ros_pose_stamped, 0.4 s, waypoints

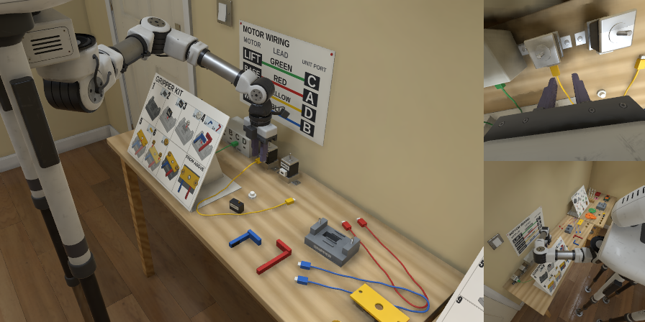R 725 -94 70, 0 0 -100, -2 -100 0, 30. Base. Camera 10 -909 766, 52 65 -55, 78 -62 0
pose: {position: {x: 0.7247, y: -0.0939, z: 0.0705}, orientation: {x: -1.000, y: 0.011, z: 0.000, w: 0.002}}
gripper: {position: 0.0298}
base: {forward: 0.0000, left: 0.0000, turn_left: 0.000}

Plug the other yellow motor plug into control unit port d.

pose: {position: {x: 0.6966, y: -0.2423, z: 0.0690}, orientation: {x: -0.998, y: 0.064, z: -0.001, w: 0.004}}
